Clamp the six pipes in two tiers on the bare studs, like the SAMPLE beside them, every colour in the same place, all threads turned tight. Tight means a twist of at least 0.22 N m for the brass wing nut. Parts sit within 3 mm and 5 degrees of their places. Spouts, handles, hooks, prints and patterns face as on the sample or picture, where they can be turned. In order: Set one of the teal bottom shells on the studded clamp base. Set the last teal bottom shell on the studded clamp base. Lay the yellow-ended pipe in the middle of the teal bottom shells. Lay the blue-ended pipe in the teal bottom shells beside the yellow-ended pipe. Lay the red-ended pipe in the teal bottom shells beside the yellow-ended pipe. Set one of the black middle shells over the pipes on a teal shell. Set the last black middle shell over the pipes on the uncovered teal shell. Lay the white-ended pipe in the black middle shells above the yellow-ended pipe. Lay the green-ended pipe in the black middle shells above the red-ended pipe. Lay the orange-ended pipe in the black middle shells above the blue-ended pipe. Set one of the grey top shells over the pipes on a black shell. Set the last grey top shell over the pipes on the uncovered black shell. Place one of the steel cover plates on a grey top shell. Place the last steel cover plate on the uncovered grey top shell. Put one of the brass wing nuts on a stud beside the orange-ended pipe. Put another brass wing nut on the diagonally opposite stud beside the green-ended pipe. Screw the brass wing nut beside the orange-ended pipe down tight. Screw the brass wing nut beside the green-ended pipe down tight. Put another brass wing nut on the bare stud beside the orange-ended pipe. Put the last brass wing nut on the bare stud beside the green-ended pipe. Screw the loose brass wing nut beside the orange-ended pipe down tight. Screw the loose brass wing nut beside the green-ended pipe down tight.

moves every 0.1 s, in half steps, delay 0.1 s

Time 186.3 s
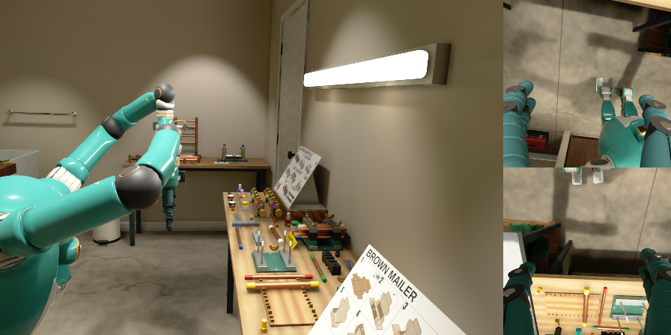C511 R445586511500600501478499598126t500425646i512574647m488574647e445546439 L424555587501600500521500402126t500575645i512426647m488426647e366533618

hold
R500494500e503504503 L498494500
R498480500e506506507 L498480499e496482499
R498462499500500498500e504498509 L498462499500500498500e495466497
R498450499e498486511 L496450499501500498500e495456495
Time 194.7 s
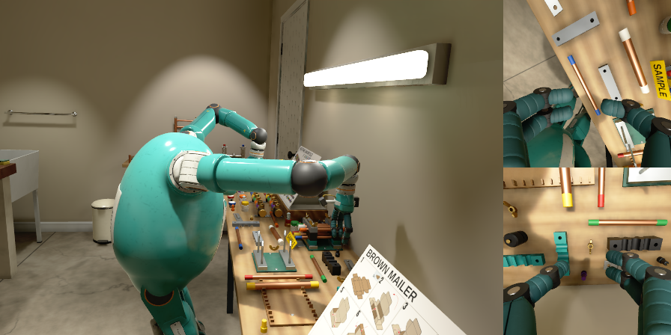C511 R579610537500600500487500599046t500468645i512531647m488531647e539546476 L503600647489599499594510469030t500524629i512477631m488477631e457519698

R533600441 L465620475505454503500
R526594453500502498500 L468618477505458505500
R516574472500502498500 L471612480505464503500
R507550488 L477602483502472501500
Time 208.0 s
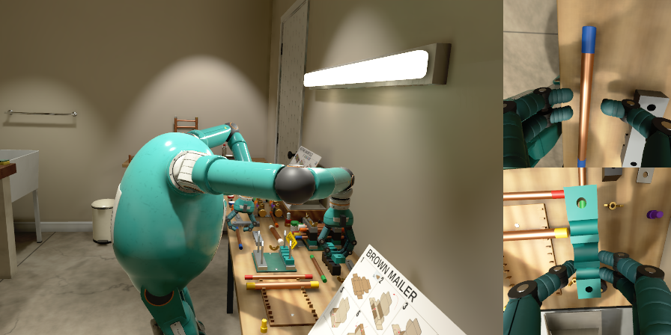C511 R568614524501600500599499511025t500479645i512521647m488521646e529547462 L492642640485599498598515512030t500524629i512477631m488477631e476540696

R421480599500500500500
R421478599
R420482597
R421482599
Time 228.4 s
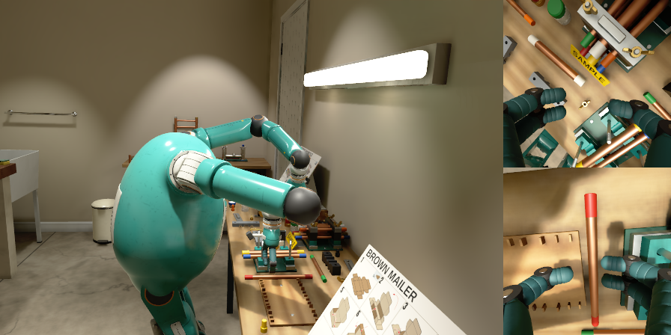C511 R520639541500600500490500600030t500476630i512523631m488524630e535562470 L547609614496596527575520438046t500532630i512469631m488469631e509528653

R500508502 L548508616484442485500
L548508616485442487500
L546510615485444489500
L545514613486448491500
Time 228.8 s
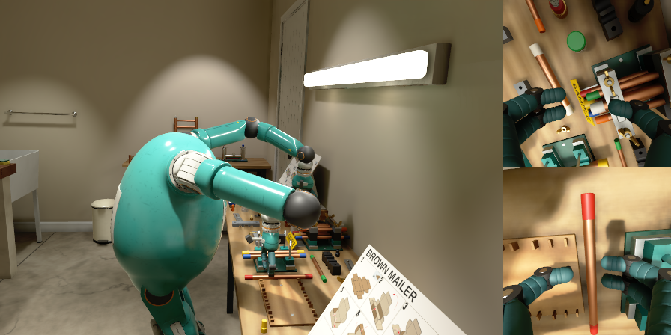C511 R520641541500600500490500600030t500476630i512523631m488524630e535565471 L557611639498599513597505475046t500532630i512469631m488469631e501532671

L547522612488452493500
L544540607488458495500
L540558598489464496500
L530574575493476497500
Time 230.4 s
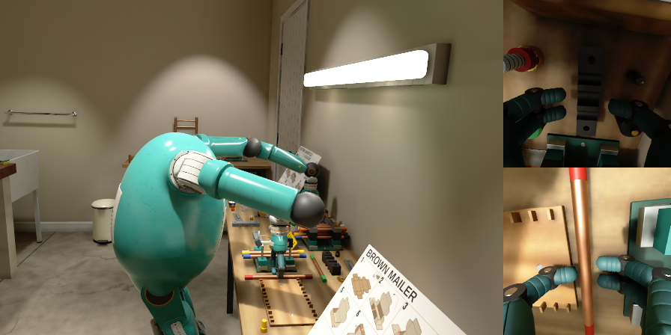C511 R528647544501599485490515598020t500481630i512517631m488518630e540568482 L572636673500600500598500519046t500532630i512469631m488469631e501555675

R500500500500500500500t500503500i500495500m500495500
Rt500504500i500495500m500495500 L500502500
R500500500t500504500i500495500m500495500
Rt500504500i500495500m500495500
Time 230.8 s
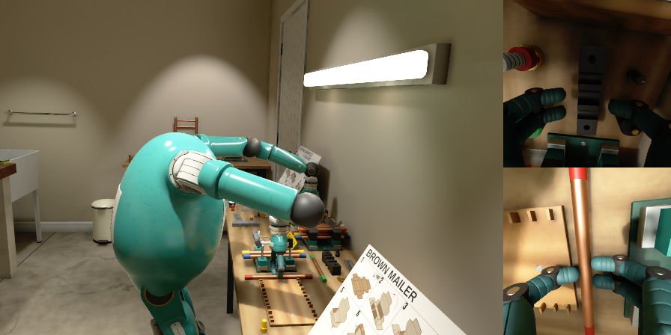C511 R528647544501599485490515598011t500484630i512512631m488512630e540569483 L572636673500600500598500519046t500532630i512469631m488469631e501554675

Rt500499499i500499500m500495500
R500500500t500502498i500498499m500499499
R500494502t500504497i500498498m500499498
R500484502t500505498i500497498m500498498
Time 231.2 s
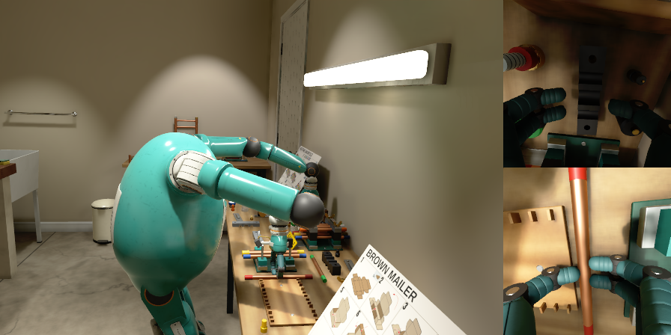C511 R528647544501599485490515598009t500484630i512510631m488510631e540569483 L571636673500600500598500519046t500532630i512469631m488469631e501555675

R500464502t500505498i500496498
R499442504498500500500m500496499
R498418511496500501500t500506497i500495498m500496498
R499400521492498500500m500495498
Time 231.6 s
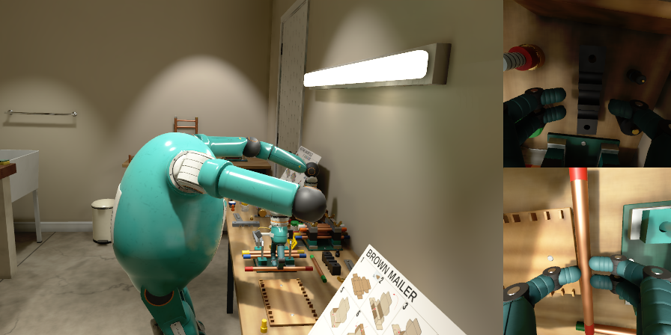C511 R528637545501599484490516598009t500485630i512510631m488510631e541564483 L571636673500600500598500519046t500532630i512469631m488469631e501554675

R495396540485498499500t500507496i500494497
R490408564477498497500e533444611
R488438589472498496500t500508495i500493496m500494496e526436654
R488470608470498497500e508436675
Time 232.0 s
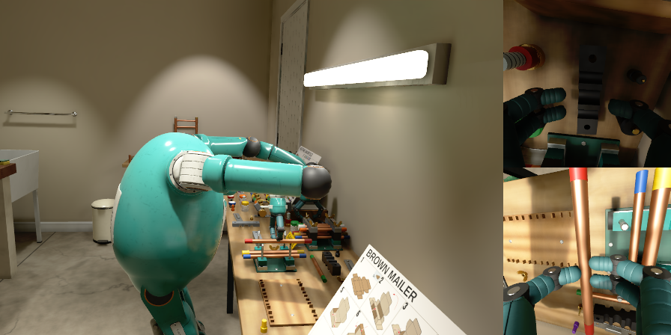C511 R527618553502597475490525596009t500485630i512510631m488510631e546553497 L571636672500600500598500519046t500532630i512469631m488469631e501555675

R487504610473500498500t500509495i500492496m500493496e488456675
R487534602477500497500e473488656
R491560576485500497500t500510494i500491495m500492495e471526614
R495572548493500497500e477546569
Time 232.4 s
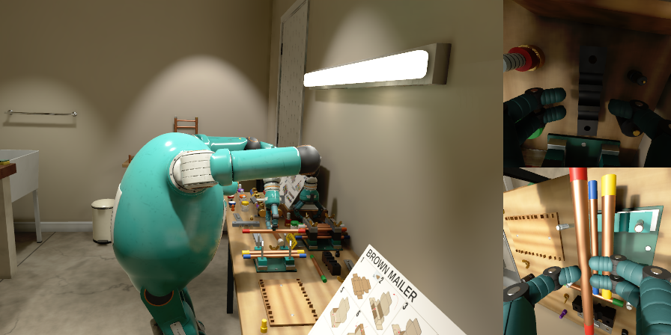C511 R525620577504589454490547588009t500485630i512510631m488510631e544544534 L571636673500600500598500519046t500532630i512469631m488469631e501555675

R497566523e487544534
R498550509
R500524502502498500500
hold
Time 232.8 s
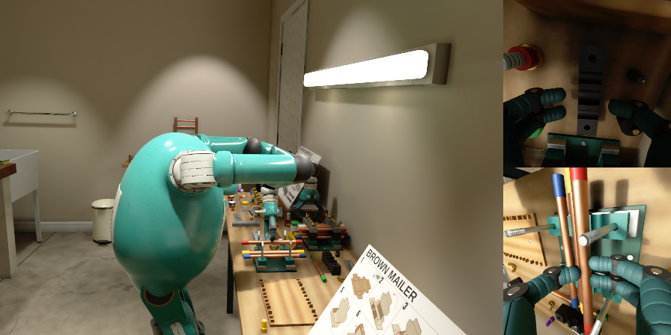C511 R524632582505588452490548587009t500485630i512510631m488510631e541553544 L571636673500600500598500519046t500532630i512469631m488469631e501555675

hold
R500500500
R502502501 L500504500t500497500i500505500m500505500
R513512501500502500500 L502520500
R521522503 L503536497500502498500t500495500i500505500m500505500
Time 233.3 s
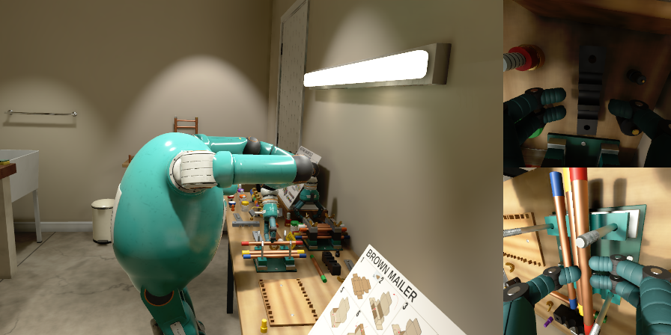C511 R525633582505588452489548587009t500485630i512510631m488510631e541553544 L571636673500600500598500519046t500532630i512469631m488469631e501555675

R521528503 L501538498t500494500i500505500m500505500
R515526503 L502526500i500505500m500505500
R507522503 L500514500i500505500m500505500
R500516502 Lt500498500i500505500m500505500
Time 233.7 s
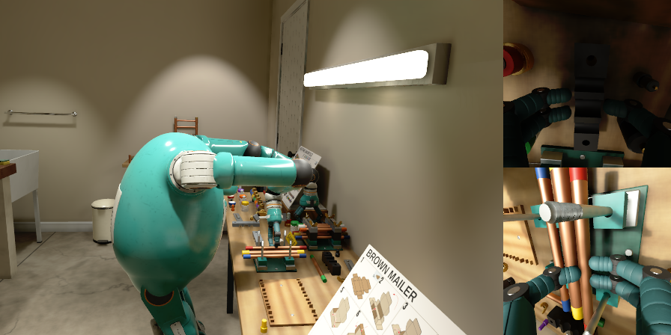C511 R529638582505588452490548587009t500485630i512510631m488510631e541557545 L572643672500600500598500518033t500526630i512476631m488476631e501559674

L500500500t500498500i500505500m500505500
R500506500 Lt500497500i500505500m500505500
Lt500501499i500501499m500501499
Lt500497498i500503498m500503498
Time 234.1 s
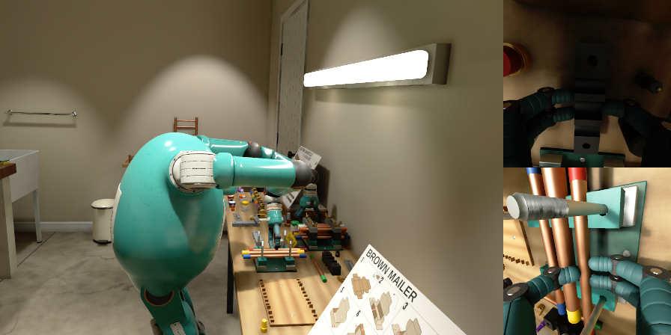C511 R529640583505588452490548587009t500484630i512510631m488510630e540558545 L572643672501600500598499518027t500524630i512480631m488480631e501560673

Lt500493496i500505497m500505497
Ri500493497m500493497 Lt500491496i500507497m500507497
R500504498
Lt500491497i500508497m500508497
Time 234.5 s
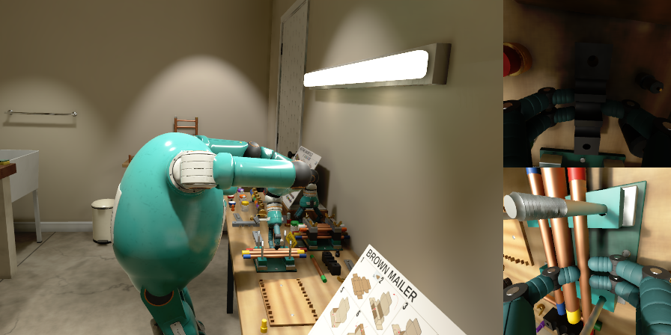C511 R529640583505588452490548587009t500484630i512509630m488509630e540558545 L572644672501600500598499518025t500523629i512481630m488481630e501560673

hold
hold
R498502499
R496500499
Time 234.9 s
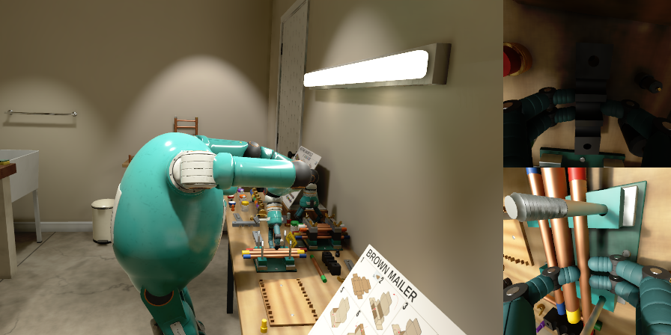C511 R529640583505588452490548587009t500484630i512509630m488509630e540558545 L572643672501600500598499518024t500523629i512482630m488482630e501560674

R491500498
R487500497
R485502497
R487502497
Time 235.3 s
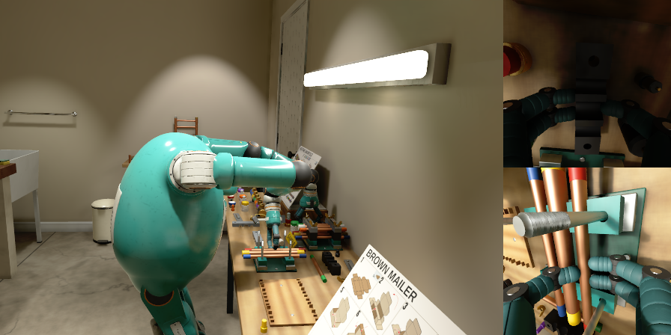C511 R528640583505588452490548587009t500484630i512510631m488510630e540558545 L572643672501600500598499518024t500523629i512482630m488482630e501559674

R491504498
hold
R498504499
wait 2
R498504499t500507496i500496498m500496498 L500494500
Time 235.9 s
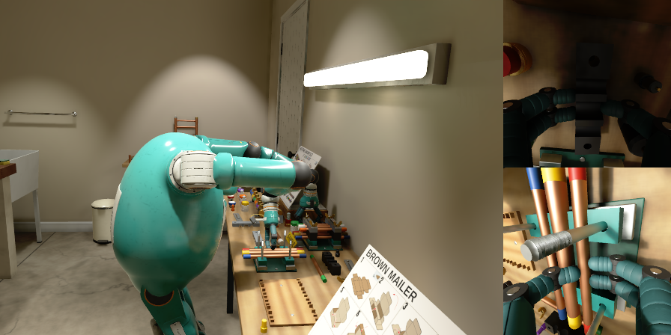C511 R526640582505588452490548587009t500484630i512510631m488510630e540558545 L572643672501600500598499518024t500523629i512482630m488482630e501559674

R496504499t500501500i500499500m500499500 L500482500
R496502499t500499500i500501500m500501500 L500460500
Rt500497500i500503500m500503500 L499436496500502500500e496454509
Rt500496500i500505500m500505500 L497410488500510500500e491436512
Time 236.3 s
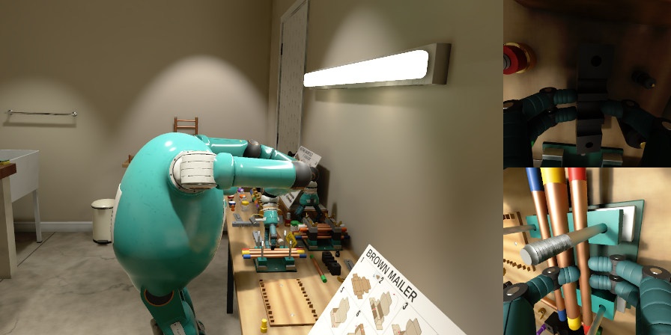C511 R525640582505588452490548587009t500484631i512509631m488510630e540559545 L572639672501600500598500518024t500523630i512482630m488482630e501557675

R499498502t500493499i500509500m500509500 L492392475500522500500
R498484509t500487500i500516500m500516500 L482398459500542502500t500490495m500506498
R499466515t500487500i500517500m500517500 L476408444499560502500
R500450510 L474430432499568502500
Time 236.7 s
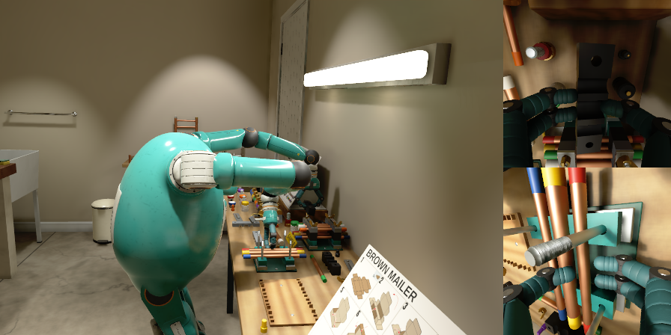C511 R525639583505588452490548587025t500476630i512518631m488518630e540558546 L570618667501600500600499500024t500523630i512483630m488483630e498542678

R507434503500498502500t500496500e506454492 L471450429500570500500
R523414493505484511500 L470468427500572500500
R541404482510468518500 L472478426499570502500
R561420473514452525500t500500499 L472488426499570502500
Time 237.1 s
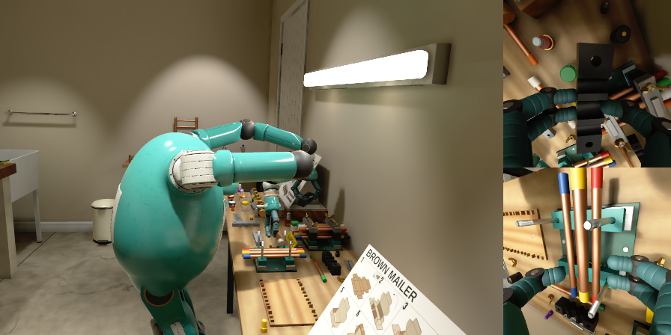C511 R526627584505588453487547587046t500467630i512530631m488530630e541548543 L564607654501600500590499455024t500523630i512482630m488482630e495534680

R575446470517442529500 L473494428498570500500
R579472469519436528500 L474498432500570500500
R577488469518434524500e512496421 L474498432500570500500e511492485
R575502468518432523500e507502426 L474496432499568502500
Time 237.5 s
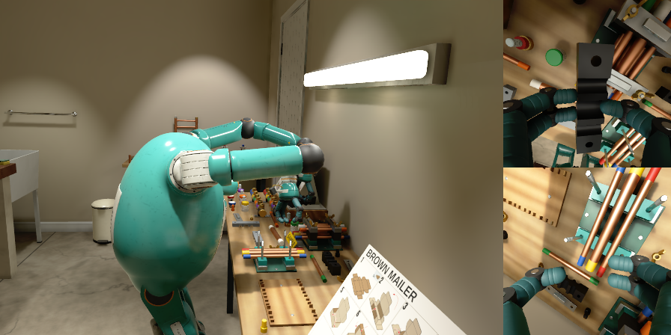C511 R542611578503595468442528577046t500467629i512531631m488531630e546542525 L557604636501600500548500412024t500523630i512482630m488482630e496533678

R575508470521432520500e504510429 L474496434499568502500
R575516470521432518500e500518432 L474498434500570500500
R577526469522430513500e500524438 L474498434500570500500
R579540469521430509500e497532445 L474496432498570500500
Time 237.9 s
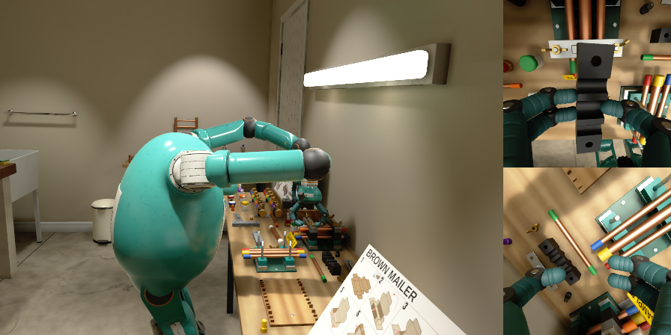C511 R556612572501598482412510546046t500467629i512531631m488531630e547544509 L552604623500600500504500400024t500523630i512482630m488482630e499532674

R579556469520434508500e498540455 L471498431498570500500
R568576474517450504500e495546472 L471496431500570500500
R549592480511470502500 L471498429500570502500
R526576490504486499500 L470496425498568500500t500490494i500506498
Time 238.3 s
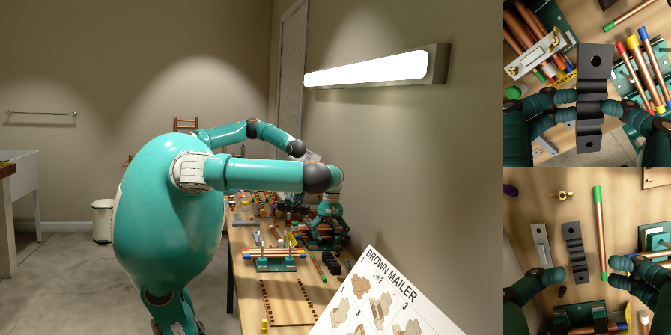C511 R575625565499600498400499496046t500467629i512531631m488531630e547552500 L545603606500600500446500416024t500523630i512482630m488482630e504533667

R507556496 L467502420498568500500
R502528501 L465504412500570500500
L463508406500568500500
L464522408500560500500
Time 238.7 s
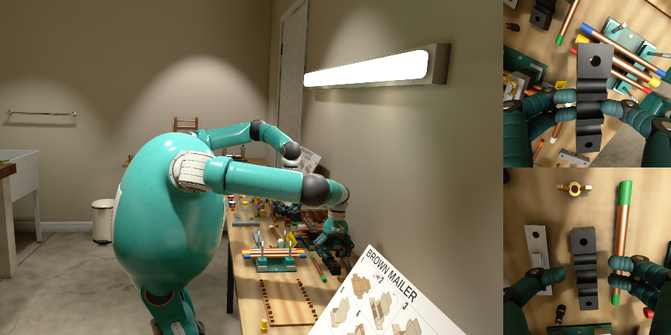C511 R579637564499600500401499490046t500467629i512531631m488531630e546560501 L538603589500600500411500455024t500523630i512482630m488482630e509534657

L466536416498548500500
L476542444498526500500
L490538474
L496522493
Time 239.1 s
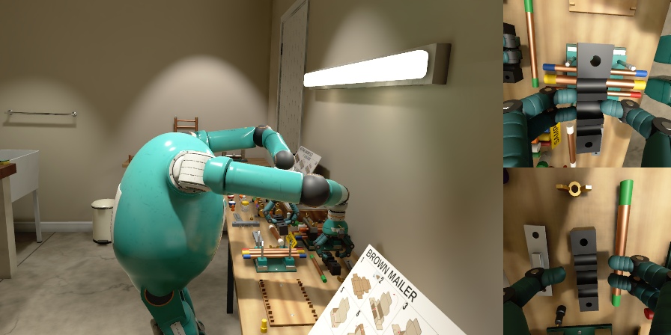C511 R579638564499600500401499490046t500467629i512531631m488531630e546560501 L531610571500600500401500489024t500523630i512482630m488482630e514539643

hold
L500500500500500500500
hold
L503500503500500502500
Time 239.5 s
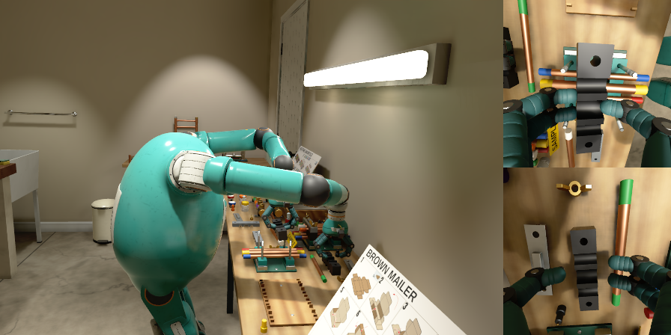C511 R579637564500600500401500490046t500467629i512531631m488531630e546559501 L530613570500600500401500489024t500523630i512482630m488482630e515540642

L520500516501502506500
L537502528501502512500
L540504532501502512500
L533504527500502510500
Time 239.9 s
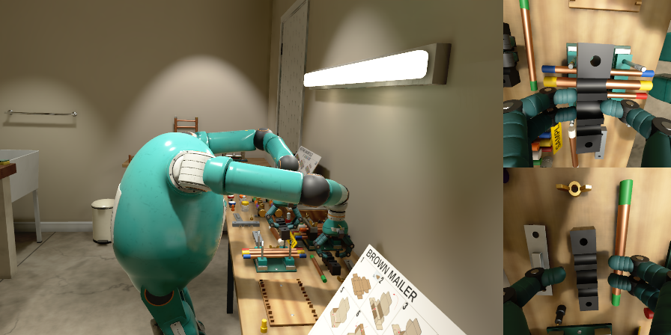C511 R578637564500600500401500490046t500467629i512531631m488531630e546560501 L534613573495600500401496490024t500523630i512482630m488482630e515542643

L518506514
L507508503
L500510500
L500510500
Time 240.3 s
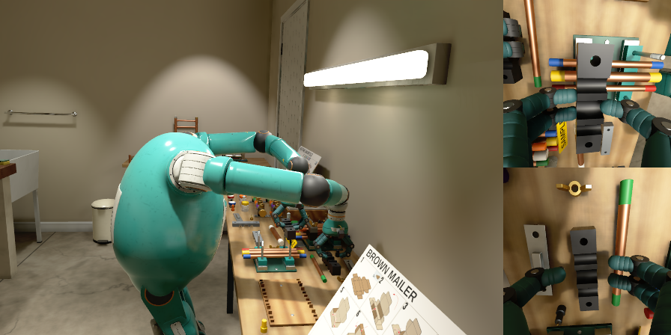C511 R578637564500600500401499490046t500467629i512531631m488531630e546560501 L539615577491600500401491491024t500523630i512482630m488482630e515544644

L500510500
L500510500
L500510500
L500510500
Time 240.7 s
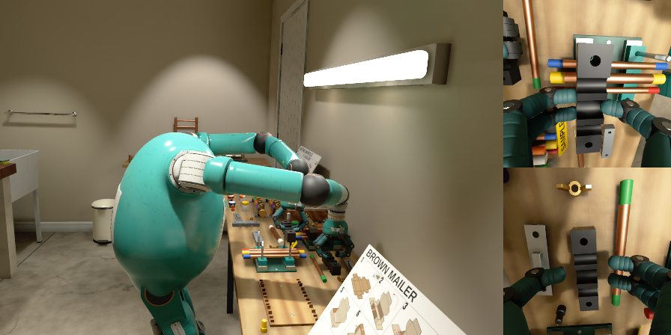C511 R579637564500600500401499490046t500467629i512531631m488531630e546560501 L539617577491600500401491491024t500523630i512482631m488482630e515545644

hold
hold
hold
R501518498500498500500t500503500i500496500m500496500 L500516500e501502496
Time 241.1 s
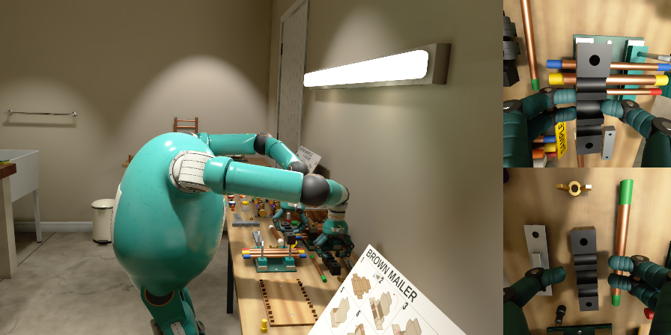C511 R579638564499600500401499490046t500467629i512531631m488531630e546560501 L539618577491600501401491490024t500523630i512482631m488482631e515546644

R501536496501496498500t500504500i500495500m500495500 L500538500
R501538496t500505500i500495500 L500558500
R501524498t500505500i500495500m500495500 L500566500
R500512500t500504500i500495500m500495500 L498554500
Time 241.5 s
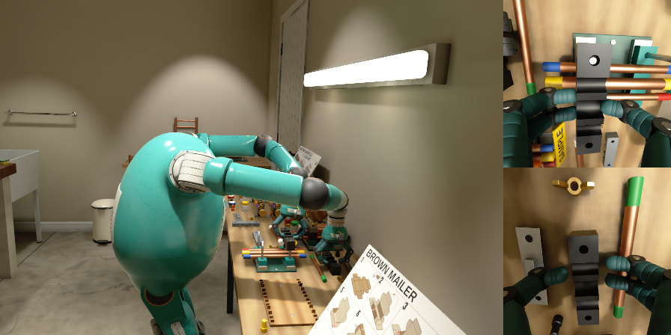C511 R579643563500600500401500488039t500471629i512527631m488527630e546563501 L539626577491600501401491490024t500523630i512482631m488482631e515549643

Rt500503500i500495500m500495500 L498536500
Rt500503500i500495500m500495500 L500516500
Rt500503500i500495500m500495500
R500502500t500503500i500495500m500495500
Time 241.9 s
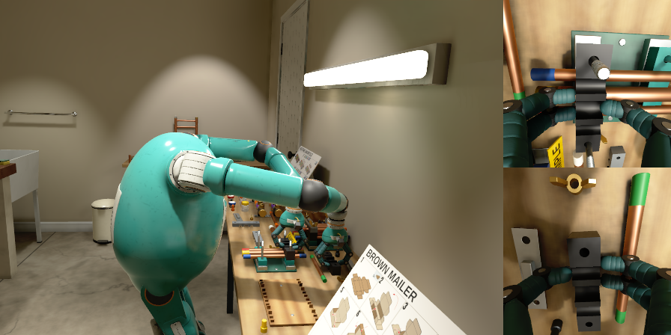C511 R579645563501600500401501488030t500475629i512521631m488522630e546563501 L539634577491600500401491490024t500523629i512482631m488482631e515554642

Rt500499500i500499500m500499500
Rt500503498i500497498m500498499
Rt500507496i500495497m500496497
Rt500509496i500494497m500494497
hold
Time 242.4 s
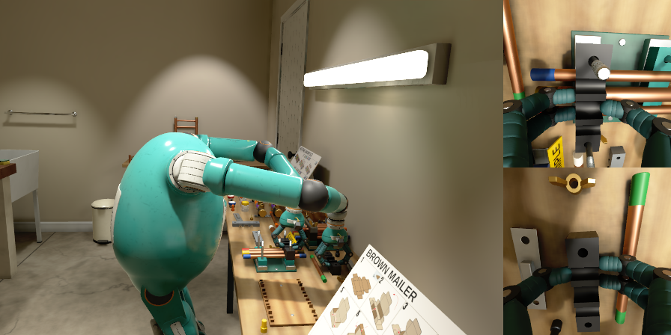C511 R579645563501600500401501488027t500475629i512519631m488519630e546564501 L539634577491600500401491490024t500523629i512482631m488482631e515554642

Rt500509497i500492497m500493498 L498504500502500500500t500493496i500506498m500505498
Lt500497499i500502500m500502500
L500502500t500501500i500499500m500499500
Lt500502500i500498500m500498500
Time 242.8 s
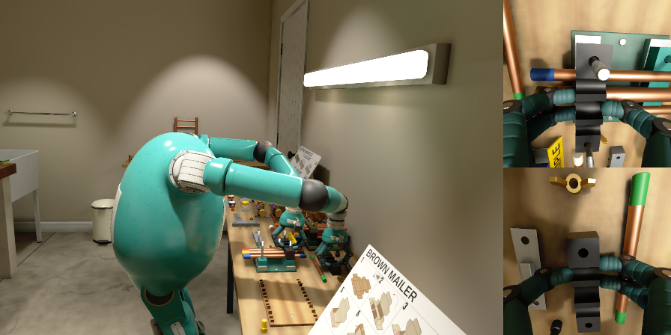C511 R579645563500600500401500488025t500477629i512519630m488519630e546564501 L539634577491600501401491490025t500523629i512481631m488481631e515554642

Lt500504500i500496500m500496500
Lt500505501i500495500m500495500
R500498500 L500496500t500506501i500494500m500494500
R500492500 L502478500t500502501
R500482500 L503460503
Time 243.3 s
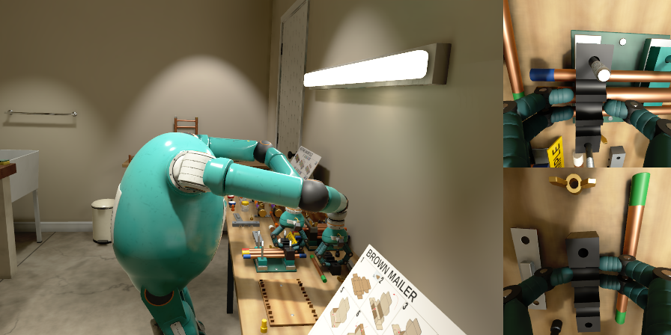C511 R579645563500600500401501488025t500477629i512519630m488519630e546564501 L539634577491600501401491490035t500528629i512476631m488476631e515554642

R494464501500506500500 L503444512500494500500
R486450503500514500500 L499440521500484500500t500499500
R473446508500534500500 L495452540504464499500
R463450511498556500500e503468493 L493468555506444499500
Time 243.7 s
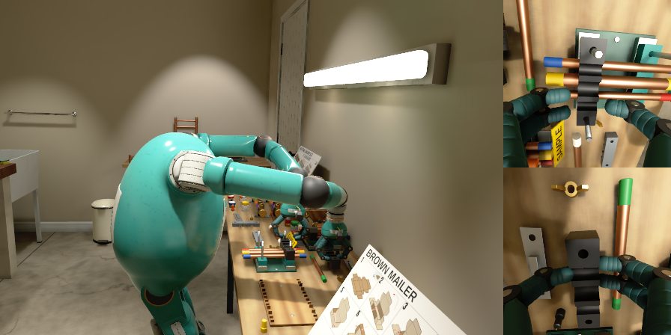C511 R577638564501600500400501493025t500477629i512519630m488519631e546560499 L539623579491600501402492485037t500528630i512474631m488474631e515548645

R462458511499566502500e503472495 L493482559506432499500
R463466511500570500500e501480494 L495490557505428497500
R463472511500572500500e499484496 L494496551505428497500
R463472511500572500500 L493498549506428499500
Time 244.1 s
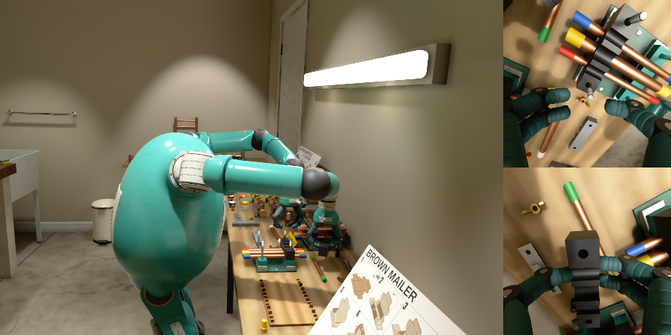C511 R570629566500600500405500532025t500477629i512519630m488519631e546554498 L538618590492600501416494446037t500528630i512474631m488474631e511543657

R463476511500570500500 L493500547506426499500e480484536
R465478510500570500500m500492496 L494502545503426497500e482482535
R467480510500572500500 L496500544503428497500
R467484508500572500500 L494504545504428499500
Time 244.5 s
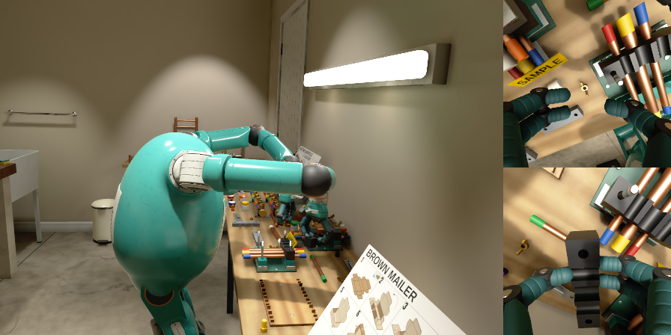C511 R561622568501600500440501580025t500477629i512519630m488519631e546551497 L537618602495600500463498407037t500528630i512474631m488474631e506539665

R467478510500570500500 L496500542505428497500
R467480510500572500500e499486504 L494504543505426497500
R465482510500572500500e499486506 L494504543504426499500
R465482510500570500500e499488506 L496504542501428498500
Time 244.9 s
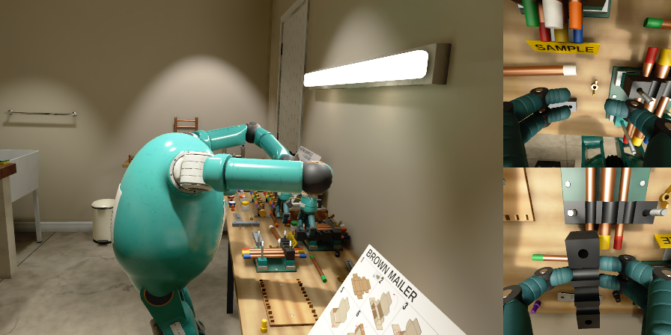C511 R554619570501600500490500600025t500477629i512519630m488519630e546549498 L535618611496600501517501402037t500528630i512474631m488474631e502537672

R465486510500570500500e502492508 L494508543501428498500
R465484510500572500500e502490508 L494506543503426497500
R463482511500572500500 L494508545504426499500
R462482511500570500500 L494508545501428498500
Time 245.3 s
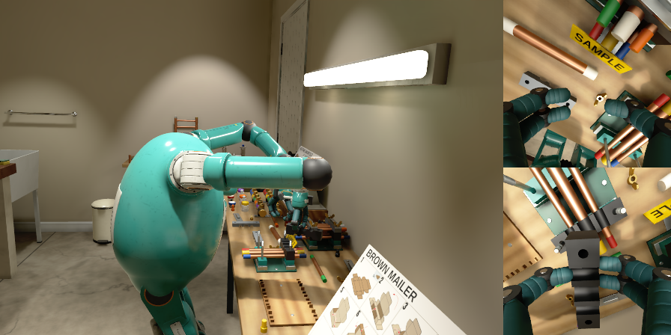C511 R546615573500600500543500590025t500477629i512518630m488519630e546547500 L534620621497600500567502426037t500528630i512474631m488474631e496536679

R460484512500570500500 L493514547501428498500
R458484514500572500500 L495516548501428498500e473498525
R452484515500572500500 L494522553501426498500e473500525
R448488514500568500500 L493532555501430498500e473508525
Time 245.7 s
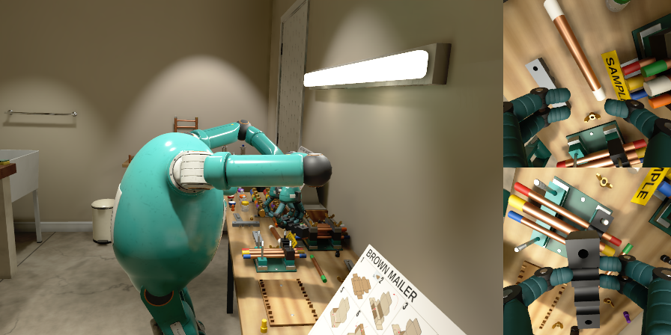C511 R538611575500600500583500556025t500477629i512518630m488519630e547545503 L533622631499600500596501472037t500528630i512474631m488474631e490536685

R446496515500558500500 L492552553500442498500
R448502516500546498500 L495562548500458498500
R460520512500526500500 L493562532500478500500
R479530507 L497548515
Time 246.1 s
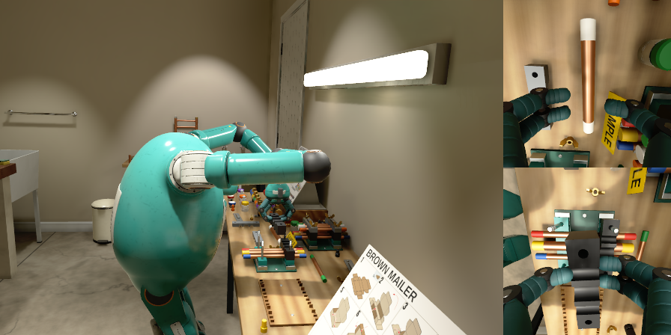C511 R526610579500600500599500516025t500477629i512518630m488519630e547544509 L532633642500600500599500515037t500528630i512474631m488474631e485540690

R492522502 L500526502502500500500
hold
hold
hold
